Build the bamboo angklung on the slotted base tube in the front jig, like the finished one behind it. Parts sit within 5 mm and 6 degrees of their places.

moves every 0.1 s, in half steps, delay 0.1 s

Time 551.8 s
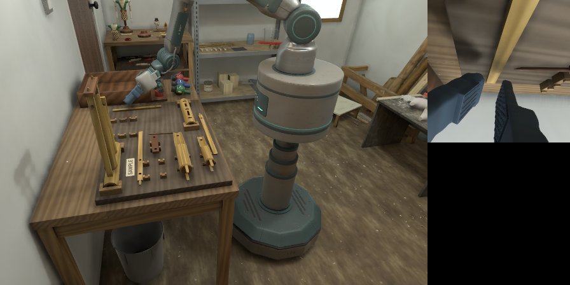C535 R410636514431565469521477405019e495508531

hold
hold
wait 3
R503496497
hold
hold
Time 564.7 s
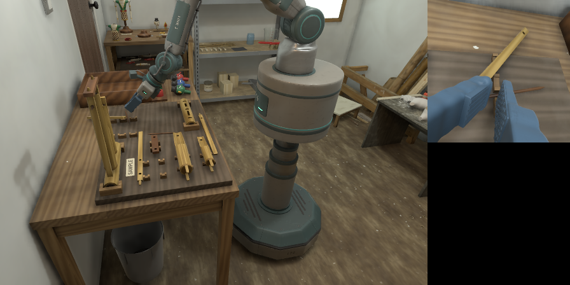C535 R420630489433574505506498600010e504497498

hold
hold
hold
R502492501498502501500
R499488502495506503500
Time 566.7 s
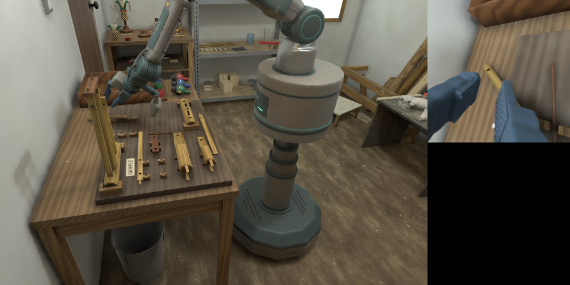C535 R402627494434567533573568508023e500507492

R472502511461548514500
R472504509461548514500
R473504507461546514500
R473506507459546513500
R475506507459546513500
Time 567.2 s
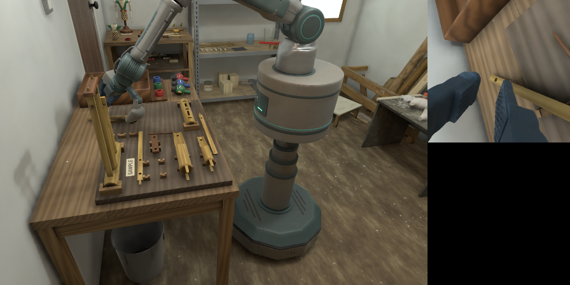C535 R394629496441572536556569454023e496513493

R476508505459546513500
R476510503457546512500
R479512502457544512500
R479512502457544512500
R480514503457544512500
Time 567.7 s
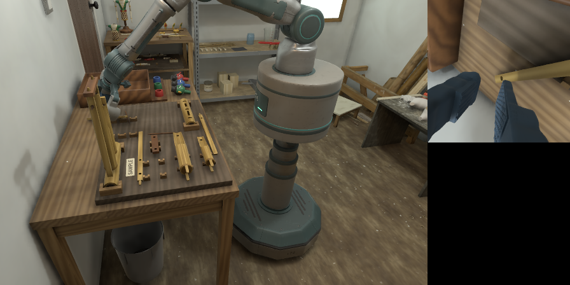C535 R387633497448580530516544412023e492521497

R481514501454542514500
R484518499454542514500
R484518499454542514500
R486518498456538514500
R490514499461536514500
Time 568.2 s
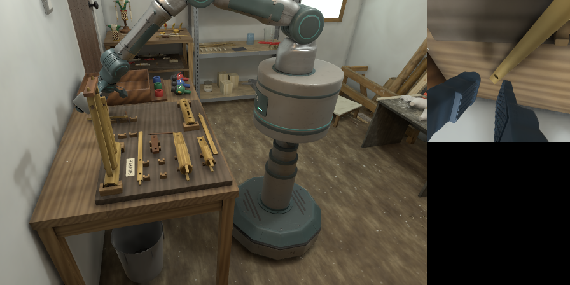C535 R382638497448583518479508403023e490525501

R496510501470528510500
R498506499479516507500
R502502501491506504500
R502498501498502501500
hold
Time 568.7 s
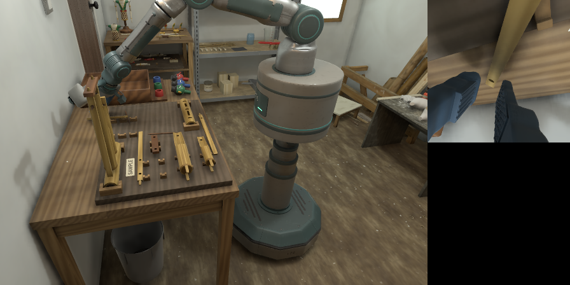C535 R380640497445583511462487408023e489526503

hold
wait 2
R504498499
R506498500
hold
hold
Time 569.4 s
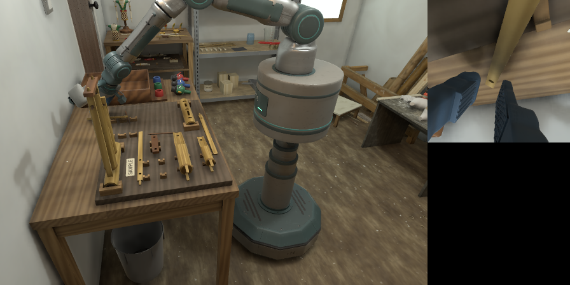C535 R380640497445583511462487408023e489526503

hold
R502502499
R503510497
R503518497
R503520497498500499500
R503520497
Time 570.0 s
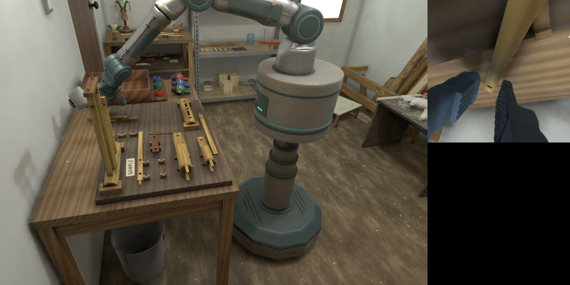C535 R381644496445583511462487408023e488529503

R502516499
R502510499
R502506499
hold
hold
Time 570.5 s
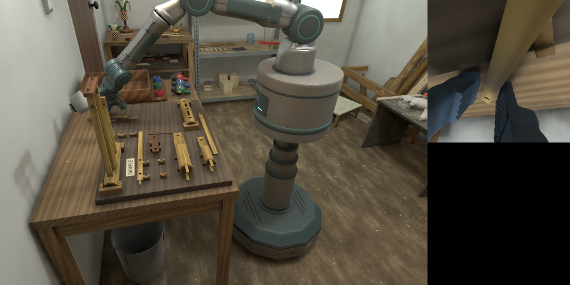C535 R380647496446583511462487408023e487531503

hold
R504498501500500500486
R504498501
hold
hold
hold
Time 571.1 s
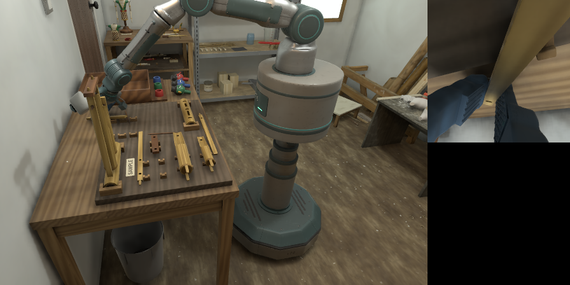C535 R380647496446583511462487408014e487532503

hold
R504496501500500500494
hold
hold
hold
R502492499
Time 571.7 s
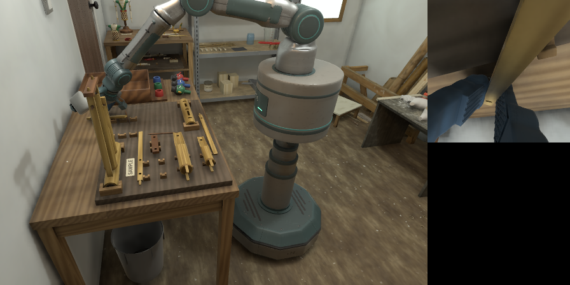C535 R380647496446583511462487408014e487531503

R502484499
R504466501
R506450502498504499500
R508442500495514496500
R513446499490526493500
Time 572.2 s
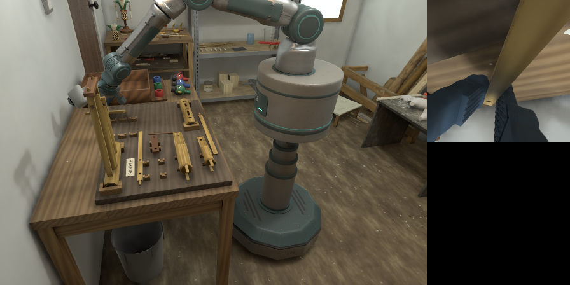C535 R381640496446583511460486409014e489527503

R521458498478540489500
R528470496469550485500
R533478493461550483500
R536480490457548481500
R538480490455546483500
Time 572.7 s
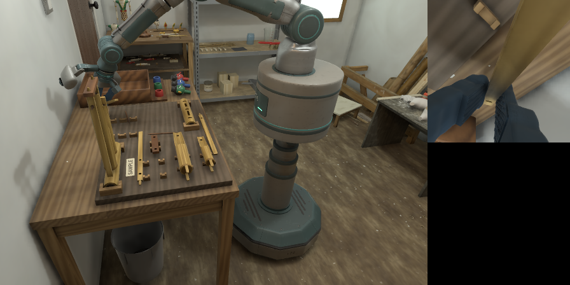C535 R387632495461592507427474437014e491520504

R541480489453544484500
R539480488450542486500
R537478488448542485500
R537478488448542487500
R537480488449542487500
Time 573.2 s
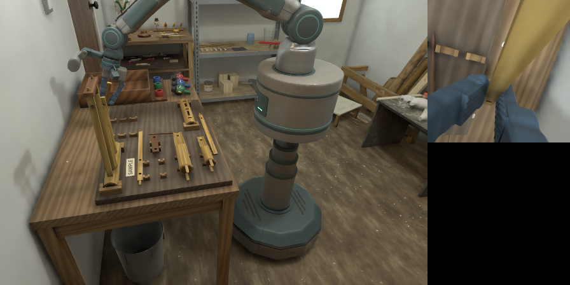C535 R396627491471594480407468484014e493512511

R535480487449542489500
R535482487449544489500
R534484489453546490500
R535488487455548489500
R535492487457550490500
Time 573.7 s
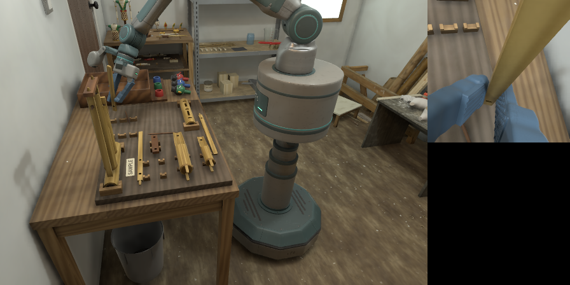C535 R406622488464580452410483540014e497503520

R532496489459552490500
R532500491464556489500
R529506492466556488500
R529512494472558488500
R526516497477560485500
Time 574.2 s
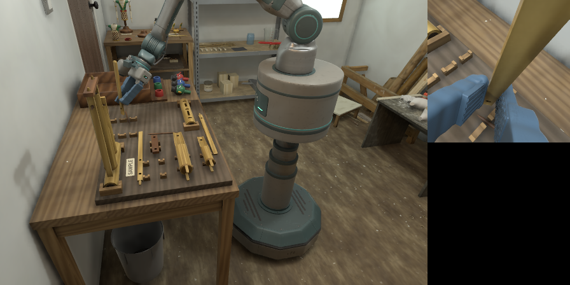C535 R413623486448569450436508576014e499499520

R523518500482560482500
R518518501486556483500
R512516503491542487500
R508510502495528490500
R504504501497514495500
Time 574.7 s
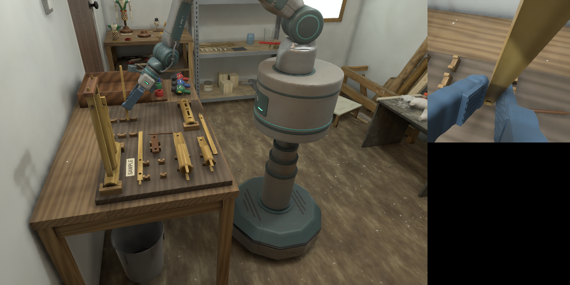C535 R417629487438572467479525595014e501498513

hold
hold
R502496501
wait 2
R502498501
R502500501
R501504498
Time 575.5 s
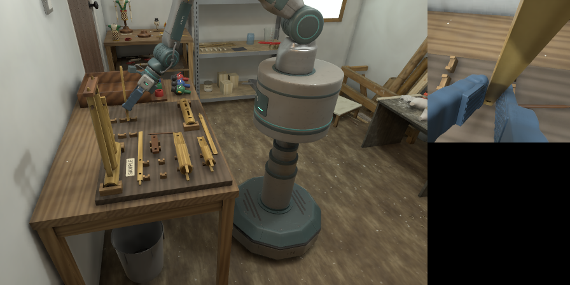C535 R418629487438572469483526595014e501497512

R501506498
R501508498499500502500
R502508499
R502510499
R502508499
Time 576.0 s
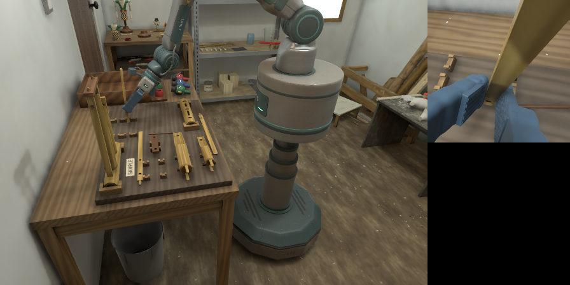C535 R417631486437572469483526595014e500499511

R502508501
R502508501
R502508501
R502508501
R502508501
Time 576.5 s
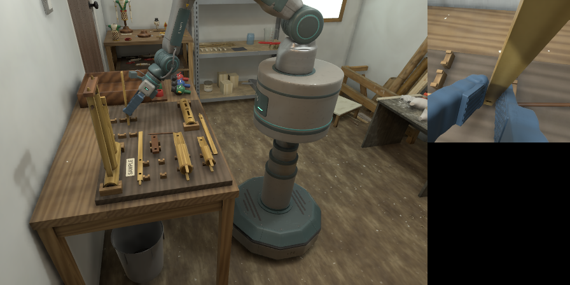C535 R417634486437572469483526595014e498502511

R502498501
hold
hold
hold
hold
hold
